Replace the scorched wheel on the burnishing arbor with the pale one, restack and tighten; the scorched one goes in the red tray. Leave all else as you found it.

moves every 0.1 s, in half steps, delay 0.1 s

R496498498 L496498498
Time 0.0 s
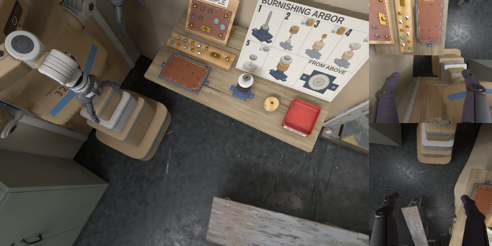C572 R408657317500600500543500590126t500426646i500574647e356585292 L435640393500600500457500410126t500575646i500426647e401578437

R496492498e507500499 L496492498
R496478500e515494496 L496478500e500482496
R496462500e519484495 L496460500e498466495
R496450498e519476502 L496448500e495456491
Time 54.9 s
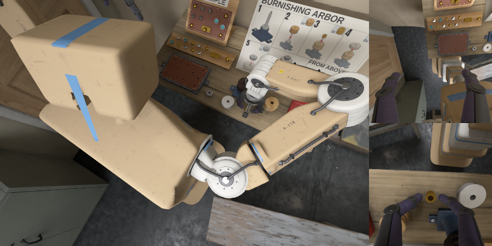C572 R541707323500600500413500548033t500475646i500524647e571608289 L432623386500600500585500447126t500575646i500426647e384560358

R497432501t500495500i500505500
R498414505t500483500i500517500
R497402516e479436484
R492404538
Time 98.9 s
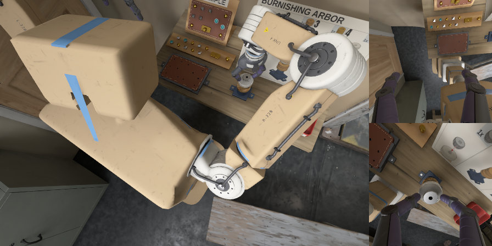C572 R537677345500600500597500526040t500471646i500528647e551583295 L432623386500600500584500447126t500575646i500426647e384560358

R499496497500456500500t500505500i500495500
R501498498500478500500t500505500i500495500
R499498497502490501500t500505500i500495500
R499498497502500501500t500501500i500499500
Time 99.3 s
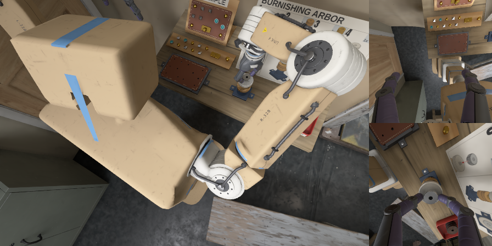C572 R537677345500600500584500554029t500477646i500523647e549582295 L432623386500600500585500447126t500575646i500426647e384560358

R499498497500512500500t500506498i500490497
R499498497500530500500t500512496i500481493
R499498497500550500500t500516493i500474489
R499498497500578500500i500475490
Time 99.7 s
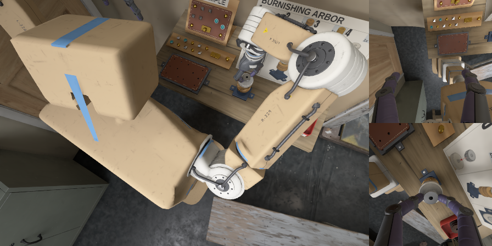C572 R537677345500600500591500542027t500479646i500522647e550582295 L432623386500600500585500447126t500575646i500426647e384560358

R499496497500600500500t500516494i500475490
R501496498500608500500t500514495i500477491
R501498498500612500500t500516494i500475490
R499498497500614500500i500476490
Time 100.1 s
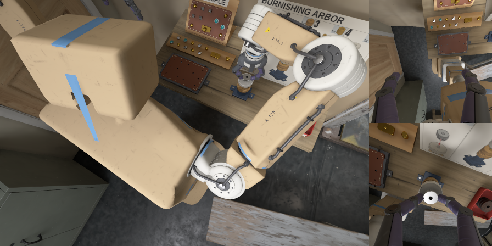C572 R537678345500600500596500471026t500479646i500521646e553585295 L432623386500600500585500447126t500575646i500426647e384560358

R499496497500614500500t500517494
R499498497500612500500e507512505
R499498497500614500500
R500496496500614500500
